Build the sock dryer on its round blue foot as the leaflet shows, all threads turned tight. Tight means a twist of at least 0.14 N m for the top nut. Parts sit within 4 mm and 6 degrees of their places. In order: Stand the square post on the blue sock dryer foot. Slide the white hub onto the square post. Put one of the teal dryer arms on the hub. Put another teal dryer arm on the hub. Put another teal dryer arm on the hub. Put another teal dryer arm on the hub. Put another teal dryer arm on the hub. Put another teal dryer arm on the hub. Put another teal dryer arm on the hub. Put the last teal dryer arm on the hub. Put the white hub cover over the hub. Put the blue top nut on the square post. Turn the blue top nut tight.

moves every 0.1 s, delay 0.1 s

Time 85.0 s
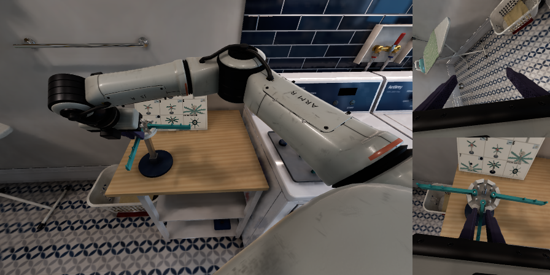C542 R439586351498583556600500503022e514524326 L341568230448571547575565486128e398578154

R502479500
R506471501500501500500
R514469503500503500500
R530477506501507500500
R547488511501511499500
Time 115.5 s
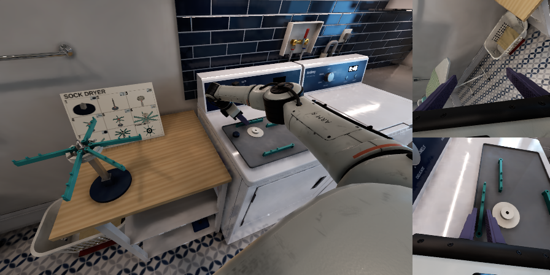C542 R551615412566572523533500405022e547545336 L341570230448571547575565486128e399578154

hold
hold
hold
hold
R500494500
R499488500
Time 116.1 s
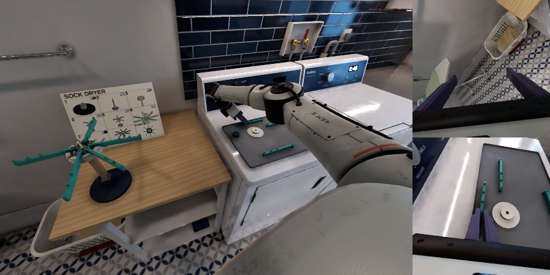C542 R551615412566572523533500405008e547545336 L341570230448571547575565486128e399578154

R495479498500498500500
R489472496500494500500
R476469491500487500500e519473501
R461471486500481500500
R451473482499476500500
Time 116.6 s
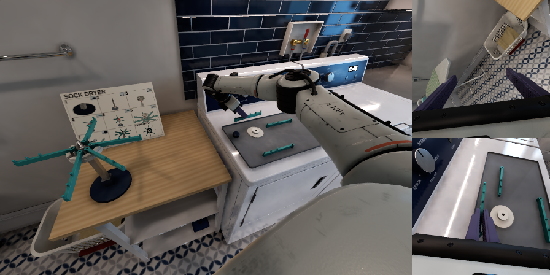C542 R545603410563572530543500410008e553537337 L341570230448571547575565486128e399579154

R445476481499473500500
R442477480499472500500
R440478479499471499500
R439479478500471500500
R438480478500471500500e495484497
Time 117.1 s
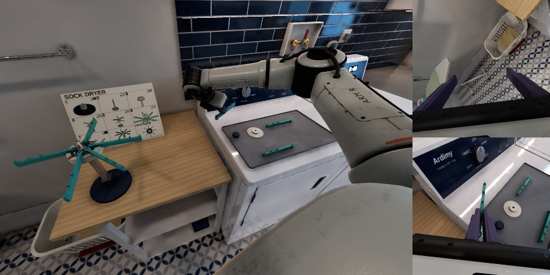C542 R515589399540572557582500443008e557527336 L341570230448571547575565486128e400579154

R438482477499470500500
R438483476499470500500
R437484475500470501500
R437486475500470501500
R436488474500470500500e487492498
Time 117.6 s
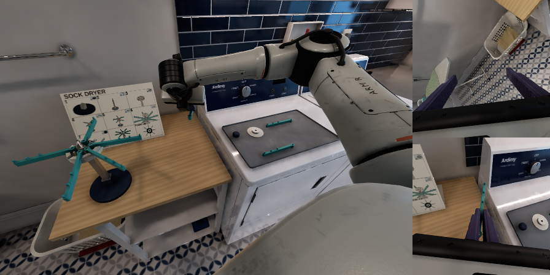C542 R480579386503572569600500496008e553520335 L341570230448571547575565486128e399578154

R436489473500470500500e486494498
R437490471499469500500e486497498
R437491471499469501500e485499498
R437492471500469501500
R438495470500469501500
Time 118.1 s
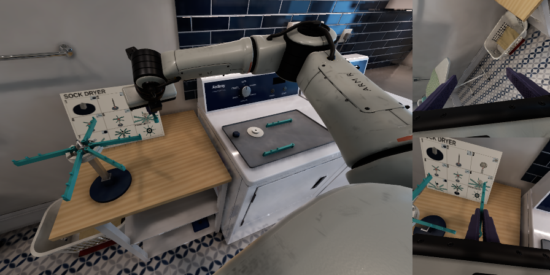C542 R445572370464572559585499552008e544517334 L341570230448571547575565486128e399578154

R440496471499470501500
R445497473499473501500
R460499480500480501500
R477500489500488501500
R489500495500494501500
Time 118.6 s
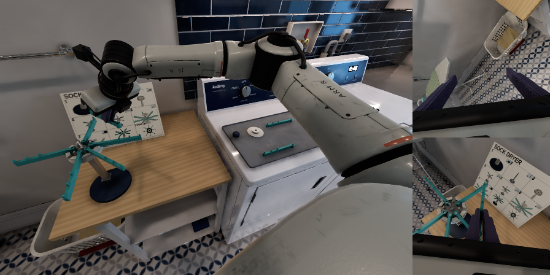C542 R415570355440573533548500588008e531522332 L341570230448571547575565486128e399578154

R495500498500497500500
hold
hold
hold
R490501498
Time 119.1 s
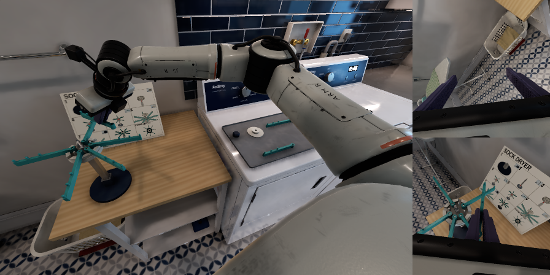C542 R412570354438572529542500591008e529523332 L341570230448571547575565486128e399578154

R477501495
R462501491e464500484
R453501489501500501500
R450501489
R452502490
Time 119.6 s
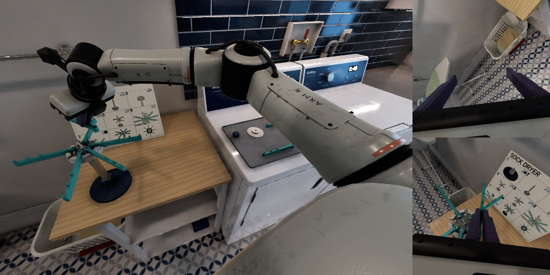C542 R394571350438573529542500591008e508525321 L341570230448571547575565486128e399579154

R464509492
R478516495
R490517499
R498515500
R500511501
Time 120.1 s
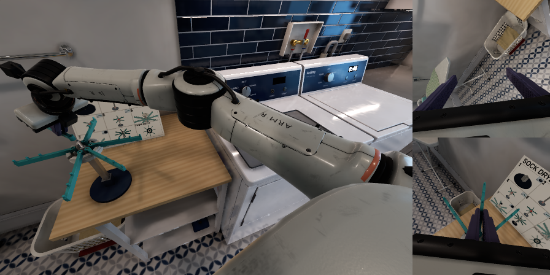C542 R380577347437572529542500591008e496530312 L341570230448571547575565486128e399579154

R500507500
hold
hold
hold
R500502501
R500505501
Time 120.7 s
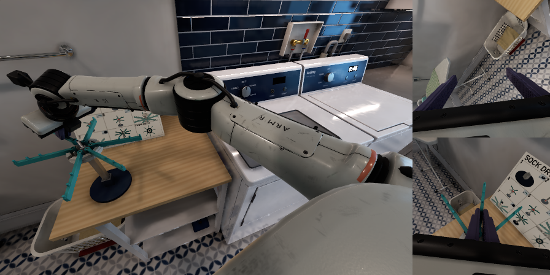C542 R380581347437572530542500591008e496532312 L341570230448571547575565486128e399579154

R500508500
R500507500
R500504500
hold
hold
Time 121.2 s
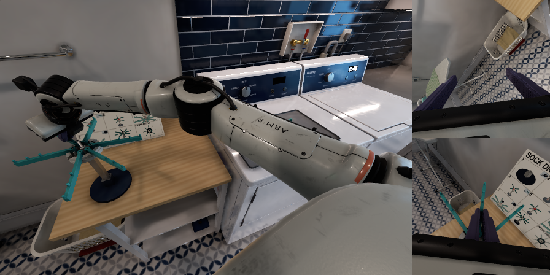C542 R380584347437572530542500591008e496533312 L341570230448571547575565486128e399579154

R500504500500500500514
R500506500
R500504500
R500501500
hold
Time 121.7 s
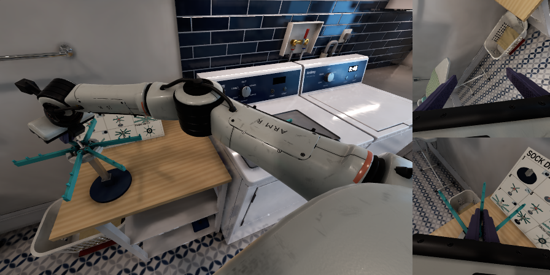C542 R380585347437572530542500591014e496534312 L341570230448571547575565486128e399579154

hold
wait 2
R500494500
R500485500
R503475501500501500500
R508469503500502500500
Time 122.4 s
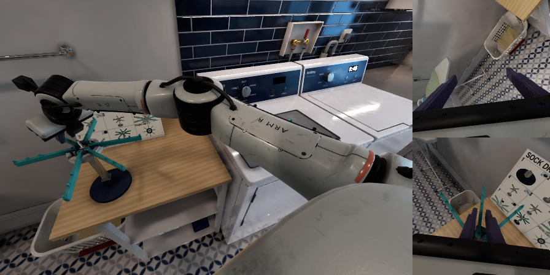C542 R380582347437572530542500591022e496533312 L341570230448571547575565486128e399579154

R521473508500506500500
R536482513499511499500
R550492519499515499500
R560500522499518499500
R564504523499520499500
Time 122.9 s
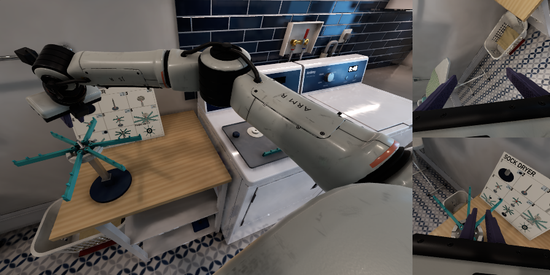C542 R398570354444572541559500581022e514520324 L341570230448571547575565486128e399579154

R565504523499520499500e540485516
R565504523499520499500e539488513
R566505523499520498500e537491510
R566506523499520498500e535493508
R565506522499520499500e535496507
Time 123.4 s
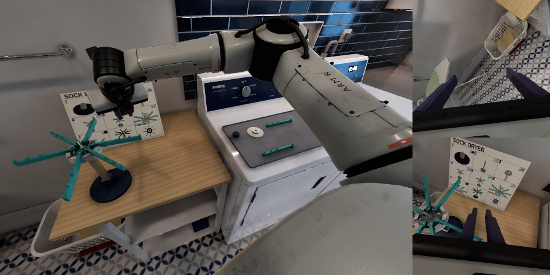C542 R431572365461573556583500556022e532515331 L341570230448571547575565486128e399579154

R565507522499520499500e535499506
R566508522498520499500e534500504
R566509522498520499500e533500502
R566509521499520499500
R566509521499520499500
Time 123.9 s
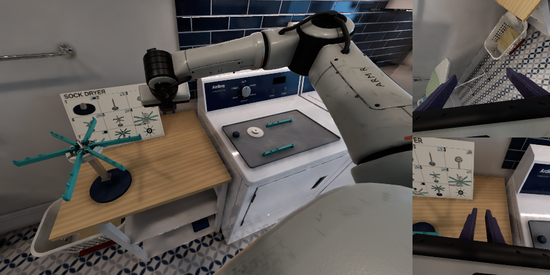C542 R467575377484574565597501522022e552514333 L341570230448571547575565486128e399579154

R565510520499520499500
R565511520499520499500e530504497
R565511519499519499500
R564510519499519499500
R564511519499520499500
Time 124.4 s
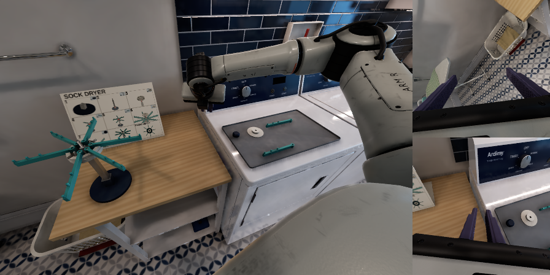C542 R503581388509576565599501485022e570517332 L341570230448571547575565486128e399579154

R564512519499520500500
R563513518499519500500e524508493
R563513518499519500500e520506493
R563512518499519500500
R563514517499519500500
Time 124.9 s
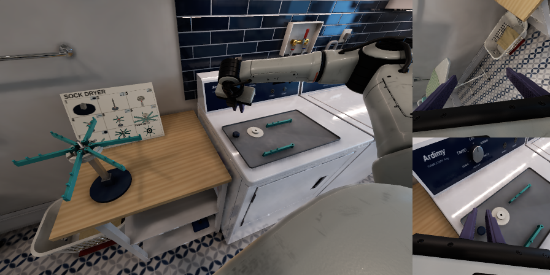C542 R542588399534577554585500447022e586524328 L341570230448571547575565486128e399579154

R562515517500519500500
R561515517500519500500
R561515516500519500500e504507499
R561515516500519500500e499504501
R560516517500518501500
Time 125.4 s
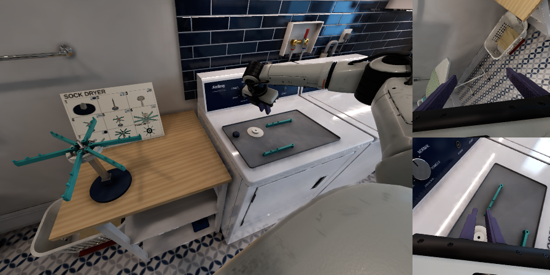C542 R574596408549578539563500422022e590528327 L341570230448571547575565486128e399579154

R557516516500517500500
R552515514500516500500
R538511511501512500500
R524506507501507500500
R510502504501503500500
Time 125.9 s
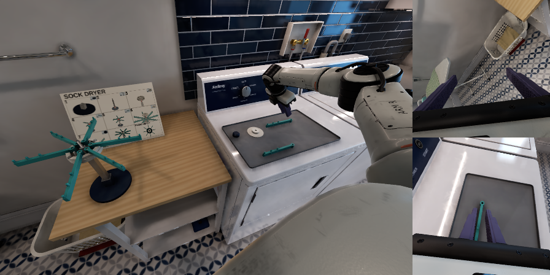C542 R604604415558579521534500406022e583535331 L341570230448571547575565486128e399579154

R502501502
hold
hold
R499513500
R499525500
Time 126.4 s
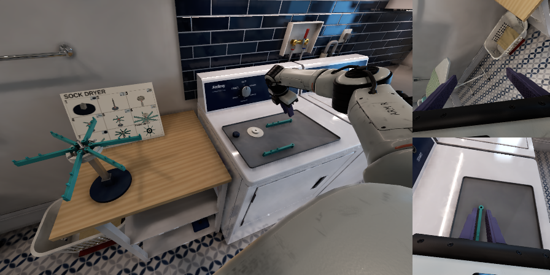C542 R606605416558579520532500405022e582535331 L341570230448571547575565486128e399579154

R500526501
R500521501
R499513500500500500500
R499507500
hold
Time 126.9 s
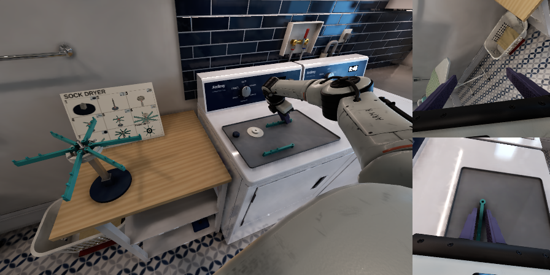C542 R606617416558579520532500405022e579541332 L341570230448571547575565486128e399579154

hold
R500500500500500500478
hold
hold
hold
hold
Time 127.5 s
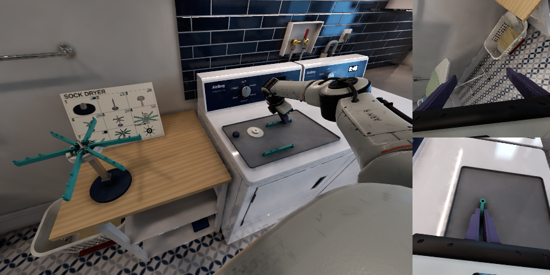C542 R606617416558579520532500405008e579541332 L341570230448571547575565486128e399579154

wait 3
R499488499
R497476499500498500500
R490473497500492500500
R479476494499485500500
R468482492499478500500
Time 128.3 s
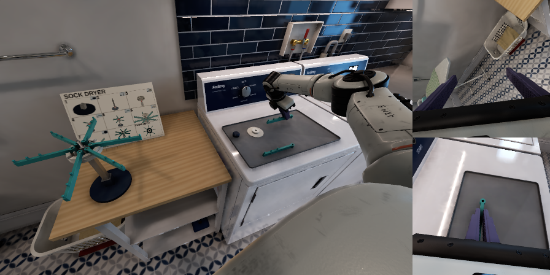C542 R602608415556579525541500409008e588534328 L341570230448571547575565486128e399579154

R460488490500472500500
R455490488500469500500
R453490487499468501500e526496480
R452490487499468501500
R452491486499468500500
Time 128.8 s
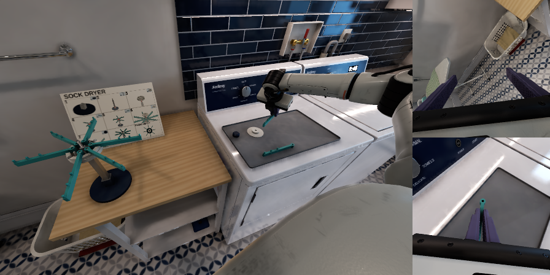C542 R581601410538578549579500439008e601531319 L341570230448571547575565486128e399579154

R452491486499468500500
R452490486500468501500
R451490485500468501500
R451490484500468500500
R452490483500468500500
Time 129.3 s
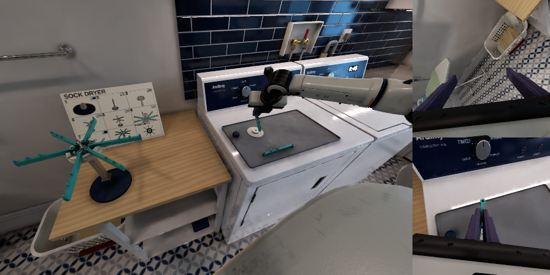C542 R554595402503579562600500496008e610534312 L341570230448571547575565486128e399579154

R452490482499468500500
R452490482499468501500
R452490481500468501500
R453490480500468500500e492492507
R453490480500468500500e488488511
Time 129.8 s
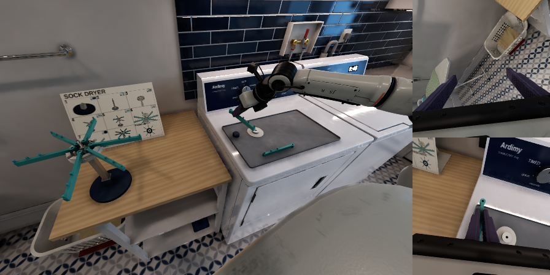C542 R528589392467579552584500554008e610534311 L341570230448571547575565486128e399578154

R453489480500468500500
R454490478500468500500
R455490478500468500500
R456490478500468500500
R456490477500468500500
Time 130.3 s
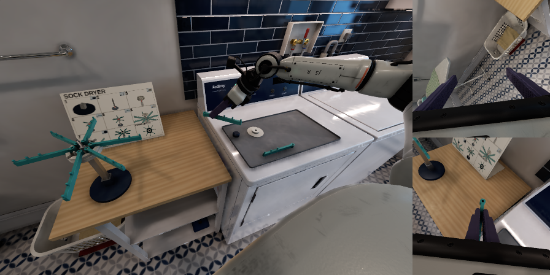C542 R502583380443579523537499593008e601528320 L341570230448571547575565486128e399578154

R457490477500468501500
R458489478500468501500
R458489478500468500500
R458490478500468500500
R460490478500469500500e439495514
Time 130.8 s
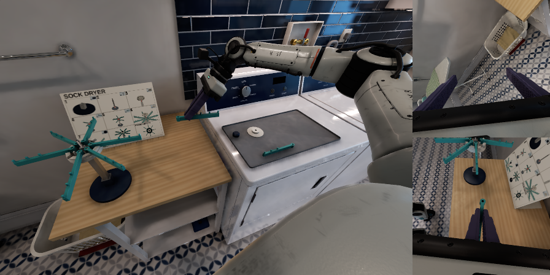C542 R478578368440579485477500597008e578526332 L341570230448571547575565486128e399578154

R462490479501470500500
R465491482501472500500
R474494486501479500500
R484496491501487500500
R494498497
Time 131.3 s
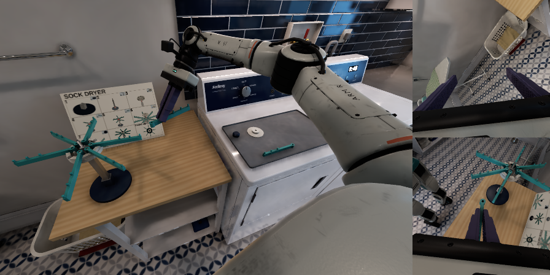C542 R459573357456579457430500571008e544525335 L341570230448571547575565486128e399578154

R498499500500499500500
hold
R500500500
R501500500500500500500 B501500501
B505500510
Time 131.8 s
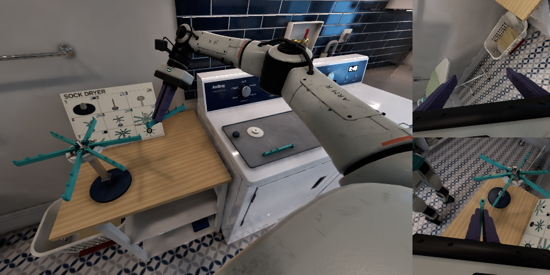C542 R457572356458579455427500568008e539525335 L341570230448571547575565486128e399579154

B514500526
R497501500 L499501500 B524501543
L498502500 B530502556
B533502562
L500500498 B533502560
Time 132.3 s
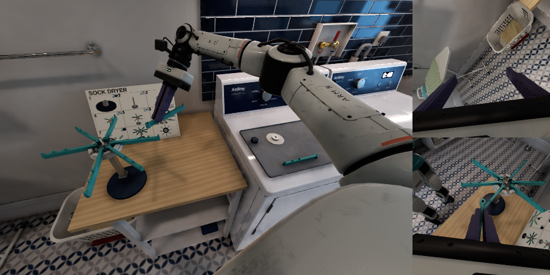C542 R456572356458579455426500568008e539525334 L341570230448571547575565486128e399579154

B529501552
L500500501 B521501540
B512500523
hold
R503499500 L501498500
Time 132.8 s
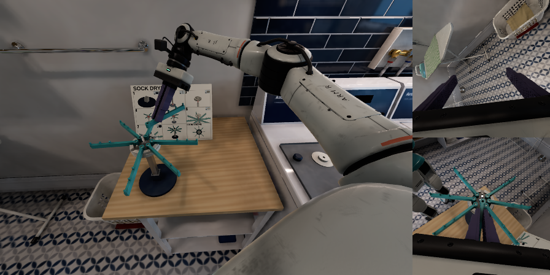C542 R457573356459579454426500568008e539525334 L341570230448571547575565486128e400579154

L501499501
hold
hold
hold
hold
